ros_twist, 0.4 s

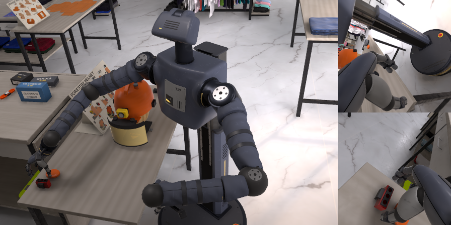R 646 -412 85, 8 7 -99, 62 -78 -1, 76, tips 15 1 125, 23 92 126, 6 92 126, -10 40 66, -21 39 59. L 420 220 197, 8 -34 -94, 96 27 -1, 64, tips 15 -7 124, 24 -86 125, 6 -86 125, -10 -40 66, -21 -39 59. Base. Camera 878 864 1163, -52 -63 -58, -72 68 -9

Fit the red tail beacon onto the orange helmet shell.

right_twist: {linear: {x: 0.003, y: -0.013, z: -0.033}, angular: {x: -0.03, y: 0.02, z: -0.06}}
right_gripper: {position: 0.076}
right_thumb: {thumb_x: 0.000, thumb_y: 0.000, thumb_z: 0.000}
right_index: {index_x: 0.000, index_y: 0.000, index_z: 0.000}
right_middle: {middle_x: 0.000, middle_y: 0.000, middle_z: 0.000}
right_ring: {ring_x: 0.000, ring_y: 0.000, ring_z: 0.000}
right_little: {little_x: 0.000, little_y: 0.000, little_z: 0.000}
left_twist: {linear: {x: 0.000, y: 0.000, z: 0.000}, angular: {x: 0.00, y: 0.00, z: 0.00}}
left_gripper: {position: 0.064}
left_thumb: {thumb_x: 0.000, thumb_y: 0.000, thumb_z: 0.000}
left_index: {index_x: 0.000, index_y: 0.000, index_z: 0.000}
left_middle: {middle_x: 0.000, middle_y: 0.000, middle_z: 0.000}
left_ring: {ring_x: 0.000, ring_y: 0.000, ring_z: 0.000}
left_little: {little_x: 0.000, little_y: 0.000, little_z: 0.000}
cmd_vel: {linear: {x: 0.000, y: 0.000}, angular: {z: 0.000}}
